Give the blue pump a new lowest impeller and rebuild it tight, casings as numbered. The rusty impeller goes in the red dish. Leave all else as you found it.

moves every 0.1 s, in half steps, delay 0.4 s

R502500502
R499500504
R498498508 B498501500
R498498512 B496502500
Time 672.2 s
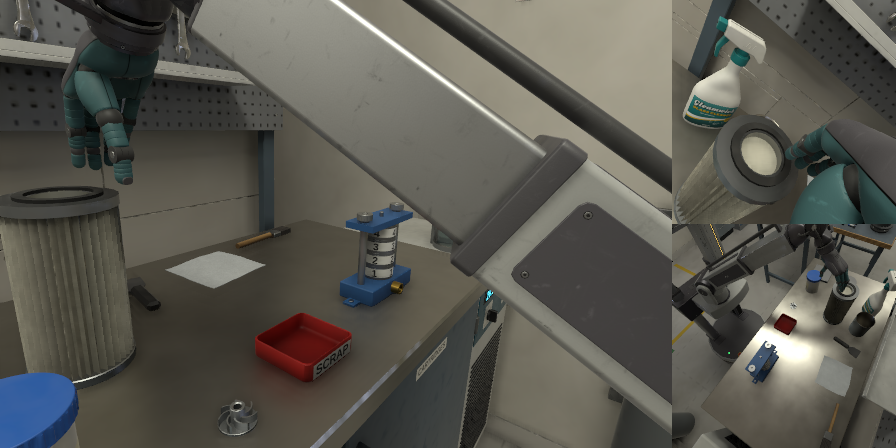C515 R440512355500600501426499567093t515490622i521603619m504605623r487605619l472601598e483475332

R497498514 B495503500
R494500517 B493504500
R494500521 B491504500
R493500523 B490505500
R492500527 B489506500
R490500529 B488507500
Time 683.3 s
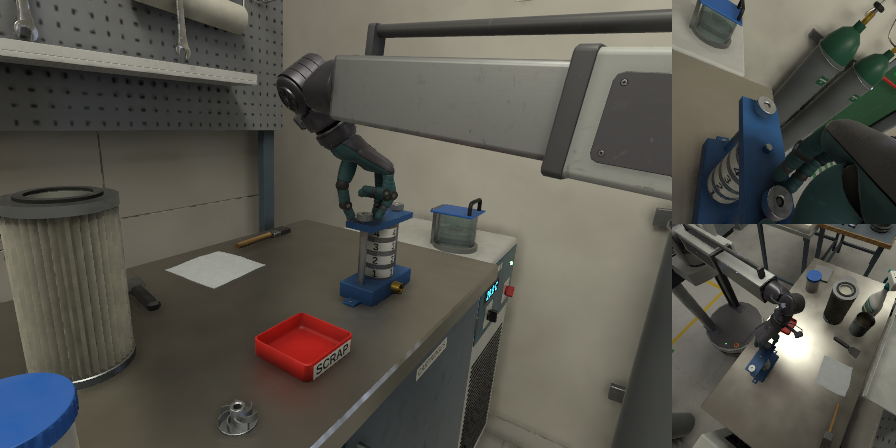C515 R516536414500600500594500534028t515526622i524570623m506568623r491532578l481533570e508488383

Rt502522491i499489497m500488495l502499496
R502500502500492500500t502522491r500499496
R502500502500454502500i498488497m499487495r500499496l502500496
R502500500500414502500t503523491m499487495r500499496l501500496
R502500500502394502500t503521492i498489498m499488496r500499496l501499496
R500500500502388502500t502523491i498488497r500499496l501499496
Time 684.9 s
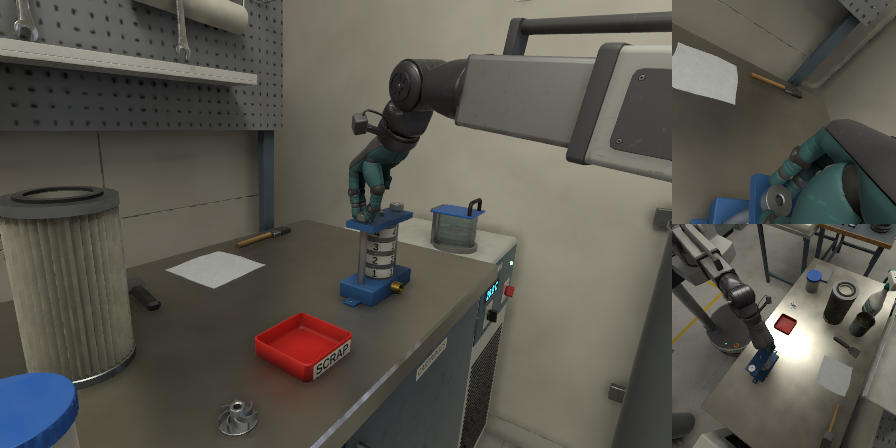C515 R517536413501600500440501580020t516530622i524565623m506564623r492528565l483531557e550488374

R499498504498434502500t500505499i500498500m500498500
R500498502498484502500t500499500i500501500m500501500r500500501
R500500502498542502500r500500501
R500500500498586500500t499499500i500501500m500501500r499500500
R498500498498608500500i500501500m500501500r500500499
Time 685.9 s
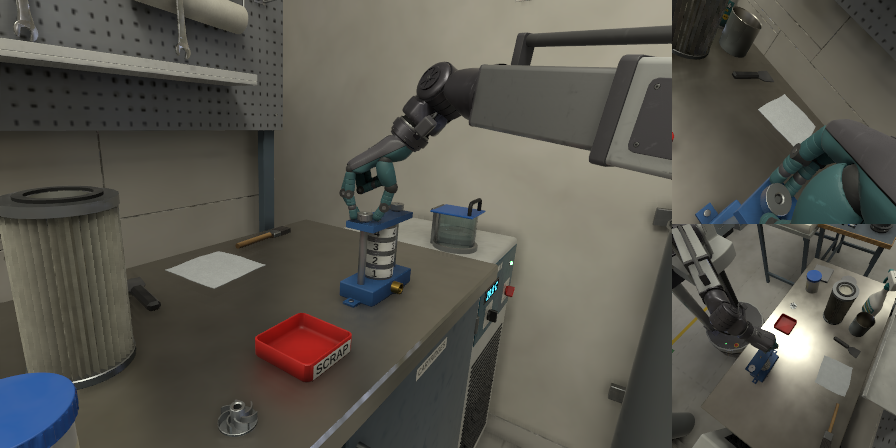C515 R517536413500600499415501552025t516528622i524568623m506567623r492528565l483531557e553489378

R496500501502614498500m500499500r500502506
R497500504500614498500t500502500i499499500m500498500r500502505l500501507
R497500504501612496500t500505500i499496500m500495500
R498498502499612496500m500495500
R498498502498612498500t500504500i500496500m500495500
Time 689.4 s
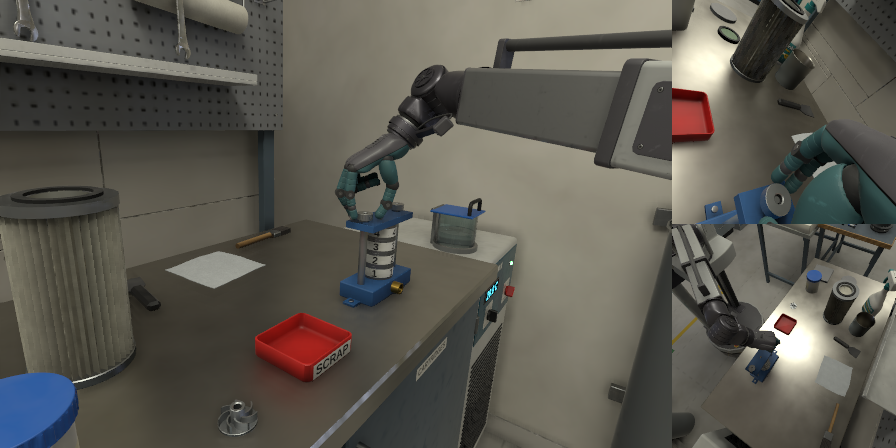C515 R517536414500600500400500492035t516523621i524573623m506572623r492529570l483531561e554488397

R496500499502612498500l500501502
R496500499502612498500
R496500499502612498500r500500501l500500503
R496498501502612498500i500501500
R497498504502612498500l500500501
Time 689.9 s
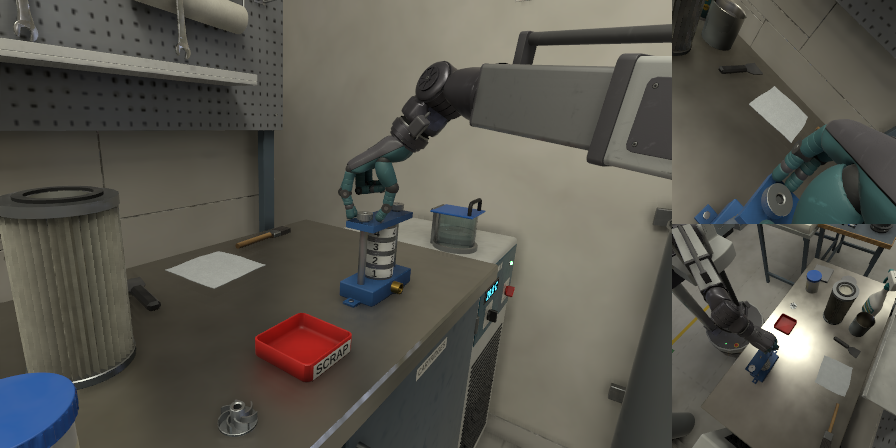C515 R517536413501600499420501560036t515522621i524573623m506573623r491531577l482532568e551488376

R497500504502612498500l500500501
R497500504500612498500t500502500i500498500m500497500
R498500502501612496500t500506500i500495500m500495500
R500498502499612496500t500509500i500492500
R498498502498612498500t500503501m500495500
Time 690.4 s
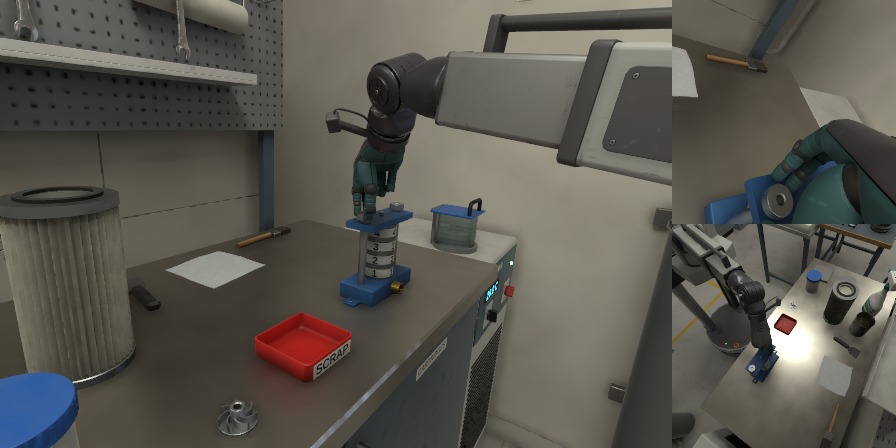C515 R516536413499600499510501599036t515522621i524573623m506573623r491531578l482532570e531488367

R497500504498588498500t500502500i500497500m500495500
R500500502499546496500t500499500i500502500m500499500
R500500500498490498500t501508497i499498499m500496498r500499498l501500499
R500502500500434500500t502517494i499493498m499492496r500499496l502499496
R500500498500400502500t501515495i499493499
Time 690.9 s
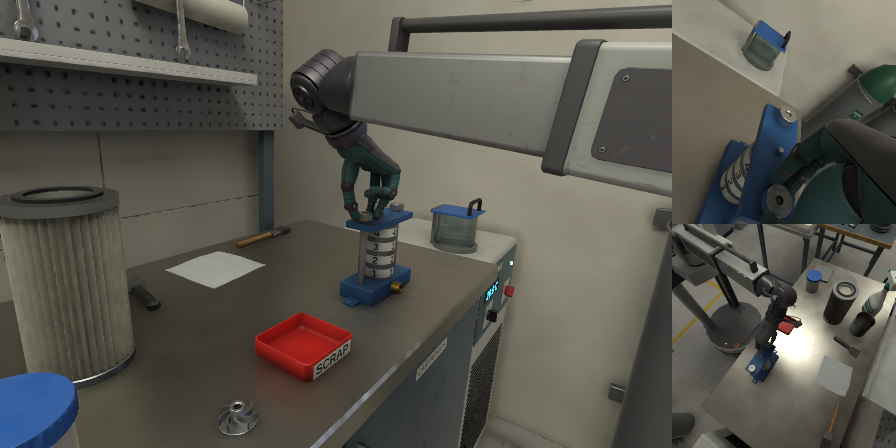C515 R516536414499600500589501545024t515528622i524566623m506568623r491531579l481532571e509488381

R500500498500390500500t500511497i499495500m500494498r500499496l502499496
R502500500500388500500t499512496i499494499m500493498r500499496l502499496
R502500500502388502500t499514495i499492498m500492497r500499496l501499496
R502500500501388504500t499517494i499491498m500491497r500499496l501499496
R502500500500388502500t499519493i498491498m500489496r500499496l501499496
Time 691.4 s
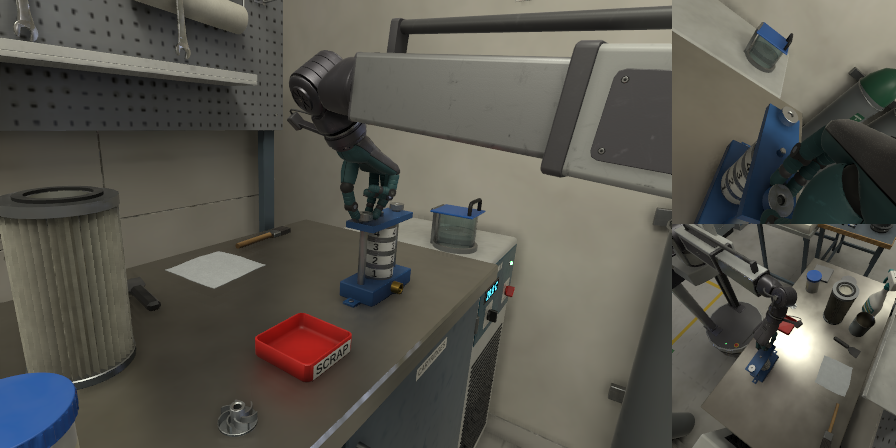C515 R516536413500600499564501577020t517531621i524566622m505566622r492531576l483531567e520488370

R502500500500388502500r500499496
R502500500499386504500t499520493i498489497m500488496r500499496l500500498
R502500502499386504500r500499496
R502498502499388504500
R502498502499388504500r500500496l500501499
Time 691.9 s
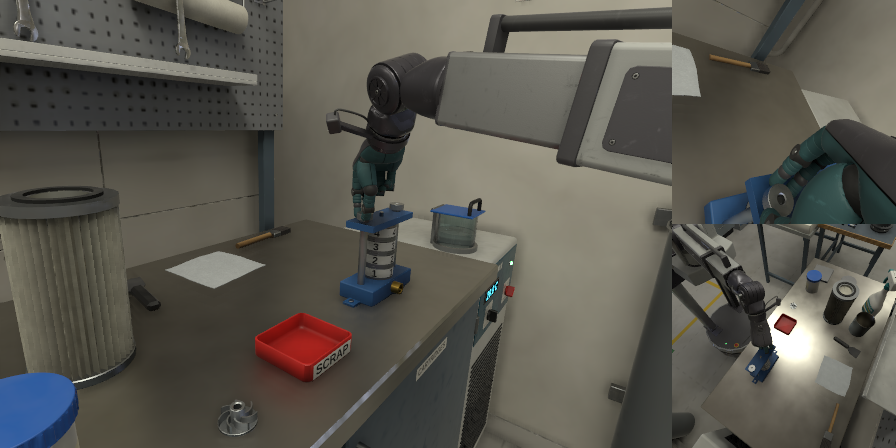C515 R516536413501600499467501595019t517532621i524565623m505566622r492529570l484530560e544488369

R502498502499386504500
R502498502500412502500t500510497i499495499m500494498r500500499
R500498502498458502500t501500500i500501500m500500499r500500502l500499501
R500498502498514502500t500499500m500501500
R498500500498568500500r500500501
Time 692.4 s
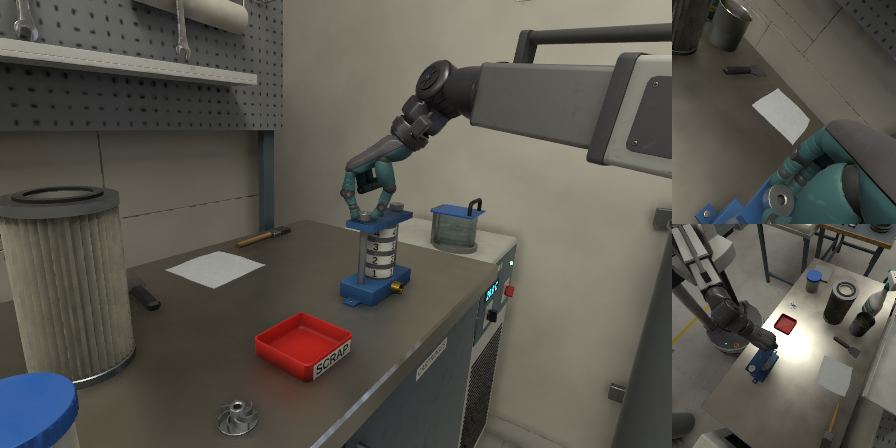C515 R517536413501600501402501521019t516532621i524565623m505566623r492528566l483530558e555488391

R498500500498600498500t499500500i499500500m500501500
R496500499500610500500t500499500i500501500m500501500
R496500501500612500500t500495500i500505500m500505500l500500501
R498500502500612498500t500493500i500507500m501506500r500501505l500501505
R498500502502612498500m501504500r499501506
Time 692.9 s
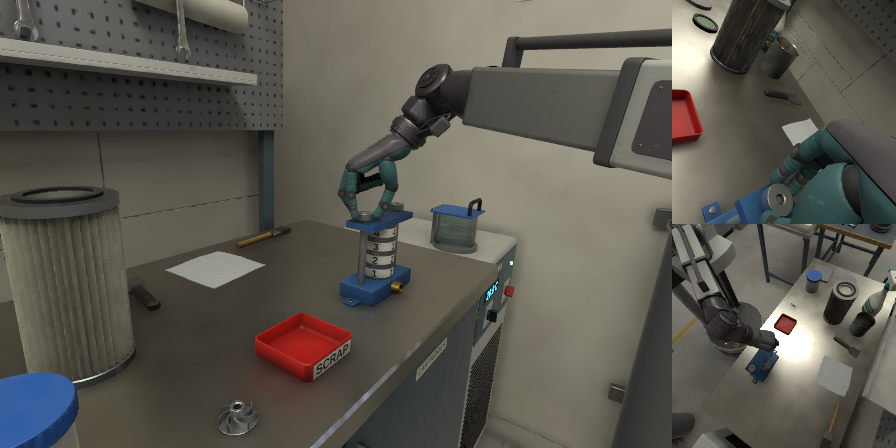C515 R517536413500600500403500524023t515529622i524567623m505568623r492528568l483529558e555488385

R496500501502612498500i500502500m501501500l500502508
R496500501500612498500i500499500r499502506l500502507
R497500504501614496500i500499500
R497500504501614496500t500504500i500498500m500497500r500502503l500501505
R497500504501612496500i500495500m500495500
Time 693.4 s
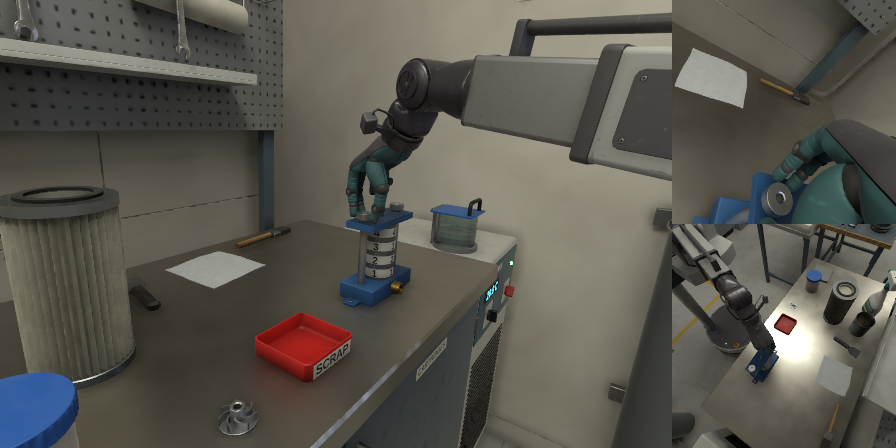C515 R517536413499600499470501595036t515523622i524574623m506574623r492529572l483530563e541488367

R497500504501612496500i500496500m500495500
R497498504498612498500t500503500i500496500m500495500
R499498504498588498500t499503500i500496500m500495500l500501501
R499500504498544498500t499503500i500496500
Rt500499500i500499500m500499499
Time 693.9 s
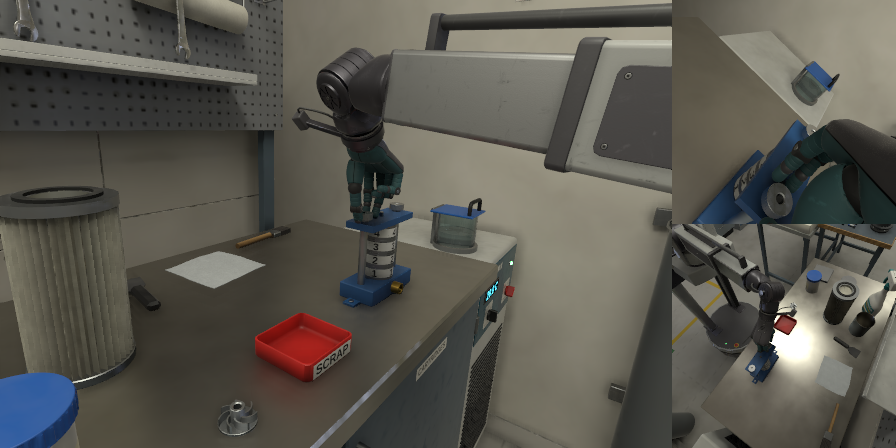C515 R516536413499600500566501575029t515526622i524570623m506570623r491531579l482532570e516488373

R500500500t501507498i500498499m500495498r500499497l500500499
Rt502515495i499494498m500491496r500499496l501499496
R500500500498476500500t502520493i499491498m499488496r500499496
R500500500500432500500t501514495i499494499m499490497r500499496l502499496
R500500498500400500500r500499496l501500496
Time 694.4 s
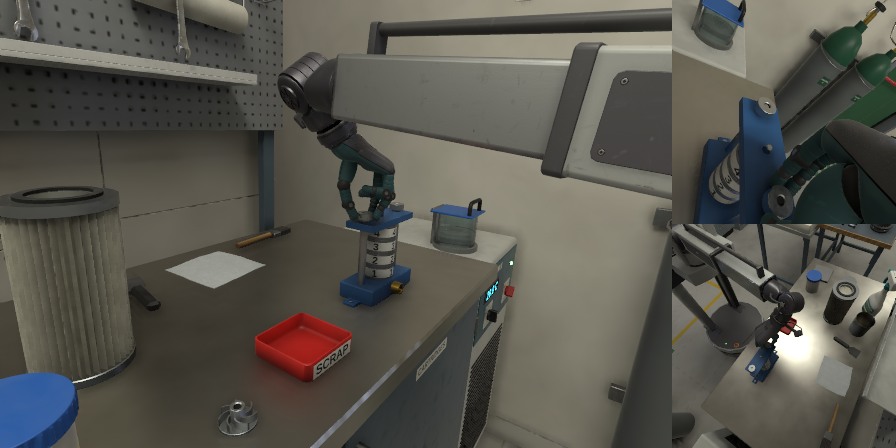C515 R516536414499600501594500534023t515528622i524566623m506567623r491532579l482532570e508488382

R500500498500390500500t500516494i499493498m500490496r500499496l501499496
R502500500500388502500t500518494i499491498m500489496r500499496l501499496
R502500500502388502500t500520492i499490497m500488495r500499496l501500496
R502500498502388502500r500499496l501500497
R502502498502388502500t499520492r500499496l500500498
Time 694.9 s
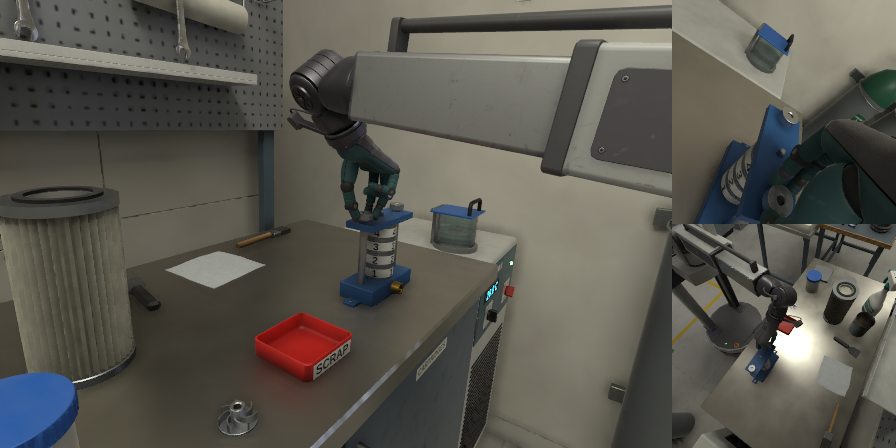C515 R516536413500600499564500577019t517531621i524565623m506565623r491530573l483531564e520488370

R502500500499388504500r500499496l500500498
R502500500499388504500
R502500500499386504500i498490498m500487495r500500496
R502500500499386504500
R502498502499388504500
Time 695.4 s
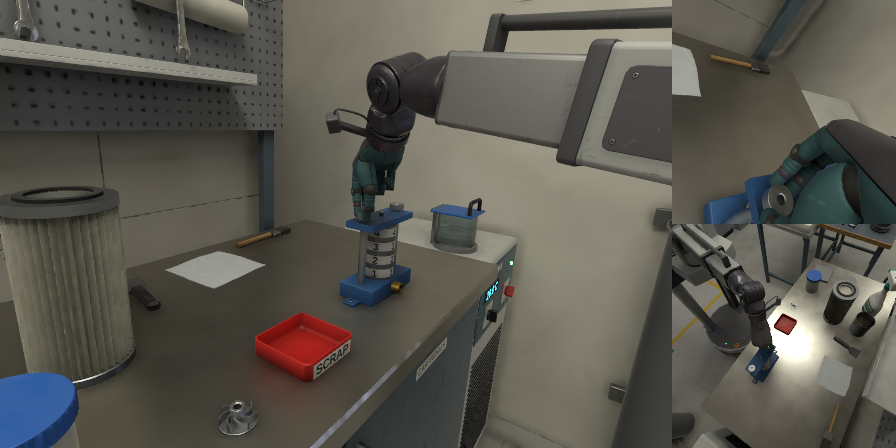C515 R516536413501600500467501594018t517532621i524564622m506565623r492528568l484530558e545488369

R502498502500388502500
R502498502500412502500t500510497i499495499m500493498r500500499
R502498502498458502500t500501500i500500499m499500500r500500501
R500500502498514502500t500499500i500501500m500501500r500500501
R498500500498568500500r500500499
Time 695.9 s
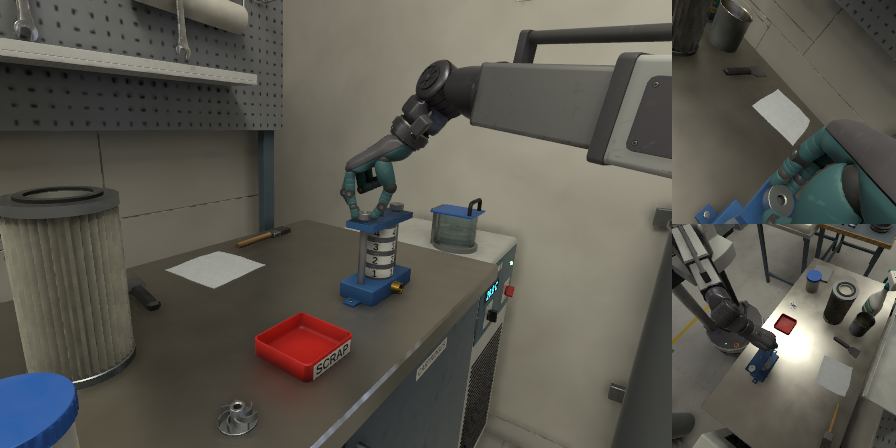C515 R517536413501600500402500521018t515531621i524564623m507566623r492528565l483531557e555488391

R498500500498600498500t500500499i500501500m500501499r500500499
R498500500500610498500t500499500
R498500502502612498500t500495500i500505500m500504499r499500500
R498500500502612500500t500492500i499507500m500505500r500500503l500499504
R496500501502612500500t500494500r500503506l499500508
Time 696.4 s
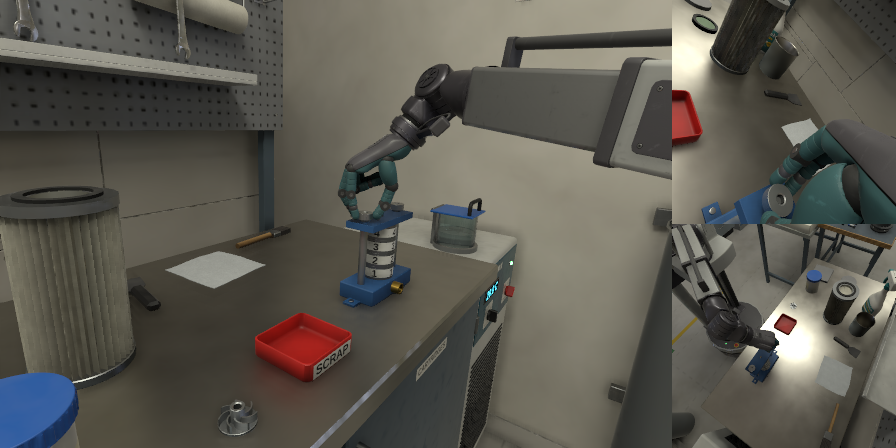C515 R517536413500600499403500524023t515529621i524566623m507569623r492528566l483531557e555488385

R496500501500612498500i500502500r500502506
R497500504501612496500t500499501r499502506
R497500504501612496500r499500505l500502507
R497500504501612496500t500503500i500499500m500497500r500501505
R497500504501612496500t500505500i500495500m500495500r500501503l500502505
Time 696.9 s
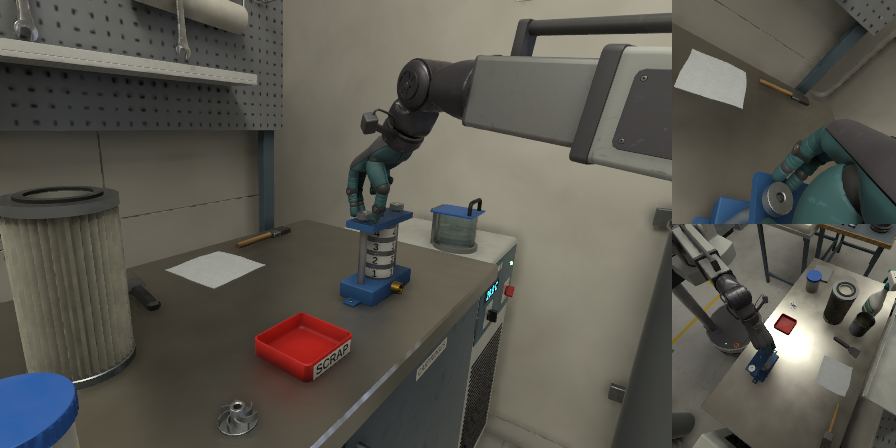C515 R517536413499600499470501595036t515522621i523574623m506573623r492530571l483530562e541488367

R497498504501612496500t500505500i500492500
R497498504498612498500t500504500i500497500m500495500
R499498504498588498500t500504500i500497500m500495500
R500500502498546498500t500504500i500501500
R500500500498490498500t500501500m500499500r500500499
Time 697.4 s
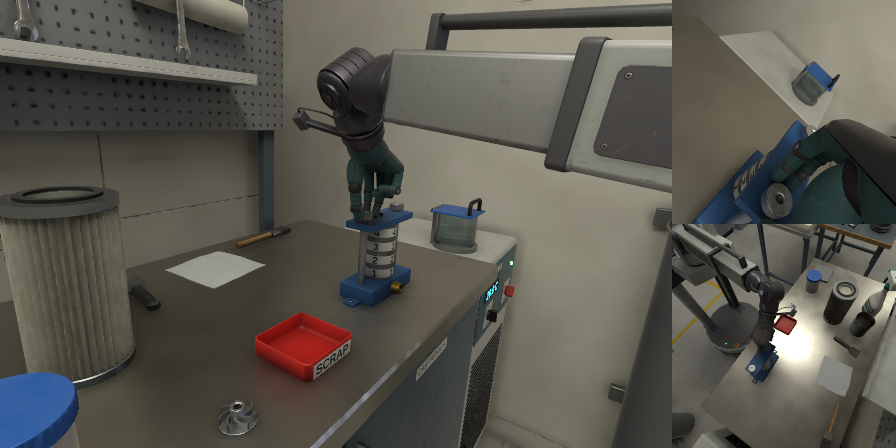C515 R516536413499600500566501575030t515525622i524570623m506570623r491531579l482532570e516488373

R500502500498434500500t501508497i499497499m500496498r500499497l500500499
R500502500500400500500t501512496i499494499m500494497r500499496l501499496
R500500500500390500500t501509497i499495499r500499496
R500500500500388502500t500511497i499495499m500494498r500499496l502499496
R500500500502388502500t500513496i499493499m500493498r500499496l502500496
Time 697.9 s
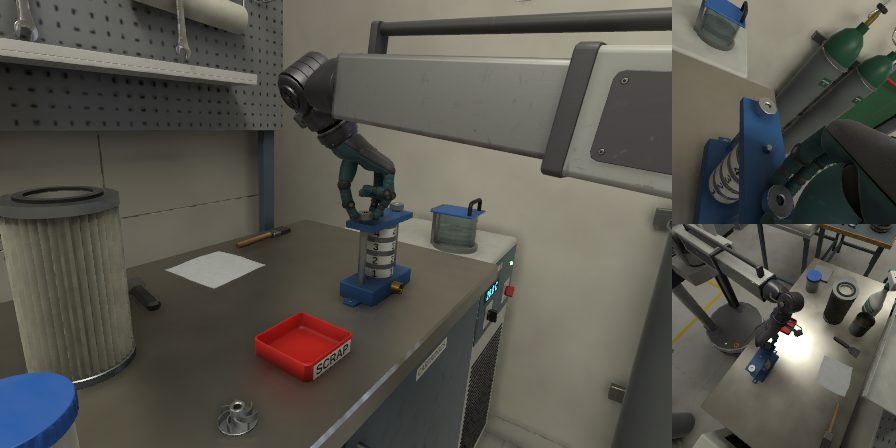C515 R516536414500600500589500546023t515529622i524568623m506566623r491532579l482532570e512488377

R500500500502388502500t500516494i499492498m500492497r500499496l501500496
R500500500500388502500t500517493i499491498m500490496r500499496l501499496
R500500500499388504500t501519492i499489497m499489495r500499496l500499496
R500500500499388504500r500499496l500500496
R500498500499386504500t501518493m500489496r500499496
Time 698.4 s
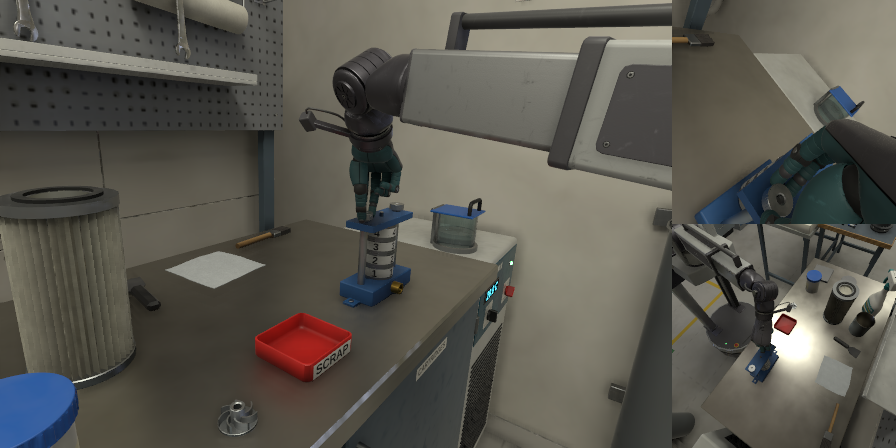C515 R516536413501600499508500600020t516531621i523566623m506566622r491530573l484531564e535488366

R502498500499386504500i498491498r500500496l500500498
R502498502499386504500r500500496
R500498502500388502500
R500496502500414502500t500509497i499495499m500494498r500500499
R500496500498458502500t500501500i501500500m499500500r500500501l500500501
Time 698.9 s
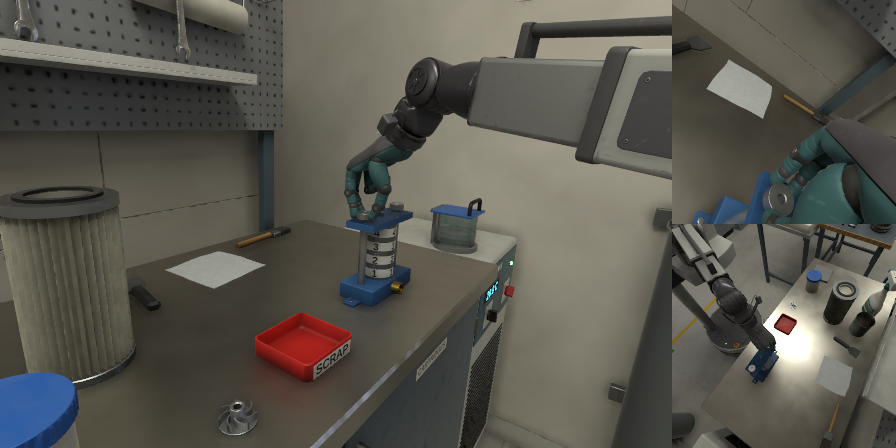C515 R517536413501600500418501558019t516532621i524565622m505566622r492528568l483531558e554488381

R500498500t499500500m500501500
Rt500500499i500501500m500501500r500500501
Rt500500499m501501500
Rt500499500i499501500m500501500
Rt500495500i500505500m500505499r500500501l500500501
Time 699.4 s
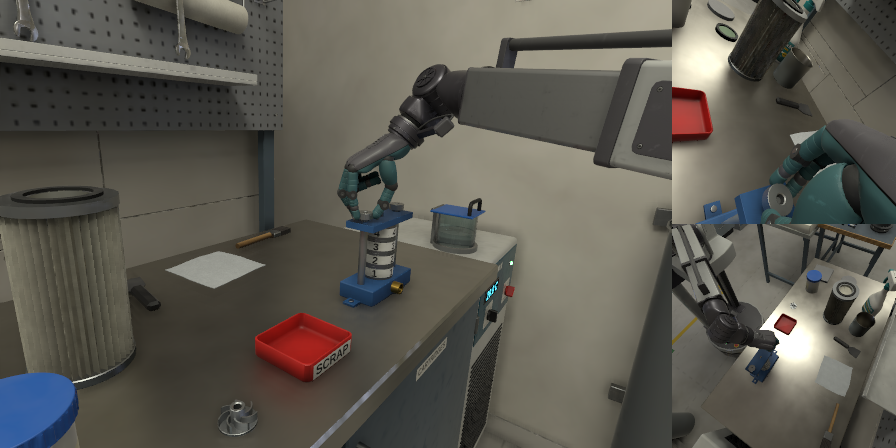C515 R517536413500600501400500492021t516530621i525566623m505567623r492528566l483531557e555488396

Rt500492501i500508500m500506500r500501504l500499505
Rt500494501i500506500m501504500r500502505l500501509
R498500500500518500500i499502500r500502505l500500506
R498500500500560500500r499502506
R498502500500594498500i500499500r499501503l500500503
R498502498500608498500r500501503
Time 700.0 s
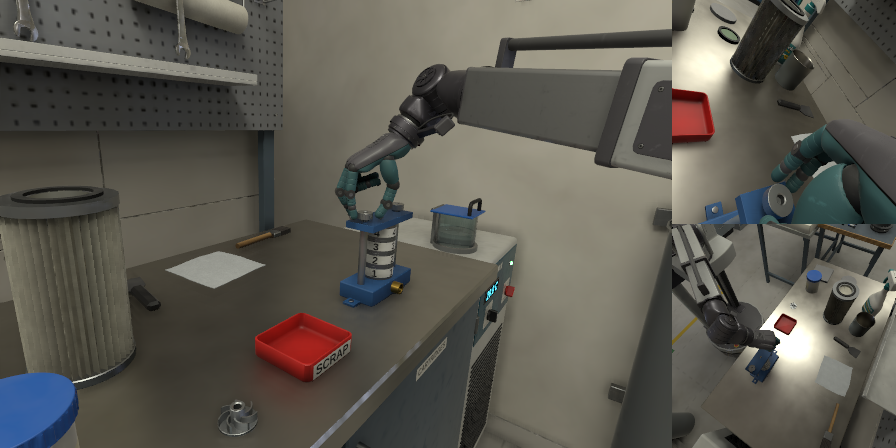C515 R517536413500600500400500492035t516523622i524574623m506573623r492529571l483530562e555488397

R496500499500612500500r500500502l499502505
R496500501500612500500
R496500501502612498500t499500500l500501502
R496500501502612498500l500501502
R498500502502612498500
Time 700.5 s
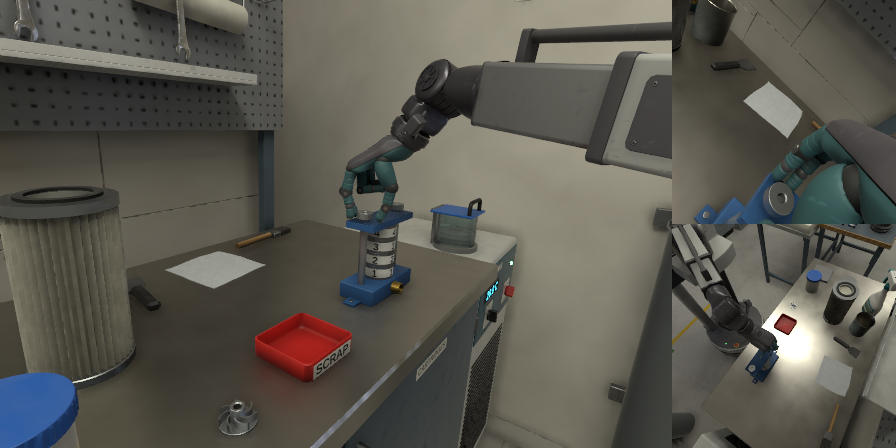C515 R517536413500600499424501565036t516522622i524573623m506573623r491531577l482531567e552488377

R497500504501612496500
R497498504501612496500t500503500i500499500m500498500
R497498504501612496500t500505500i500495500m500496500
R497500504501612496500i500492500m500496500
R497500504498612498500t500504500i500496500m500496500
